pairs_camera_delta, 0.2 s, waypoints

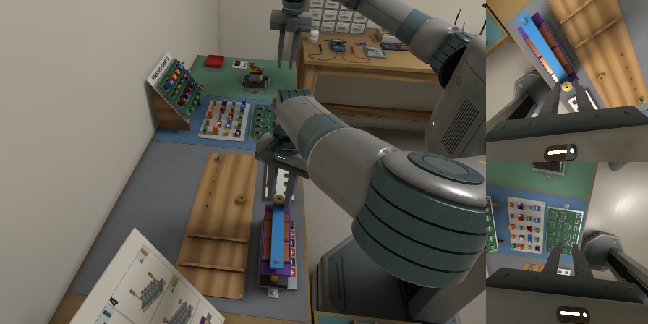R 147 -339 1038, -3 75 66, 99 10 -6, 28. L 90 90 744, -2 75 67, -87 -35 36, 33. Base. Camera 669, 3 -75 -67

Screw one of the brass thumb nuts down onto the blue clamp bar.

R: position x=-1 y=+0 z=+0 | L: position x=-1 y=+0 z=+0 rotation rx=+1.5 ry=-42.8 rz=-38.4 | base forward=-1 left=+0 turn_left=+0.0
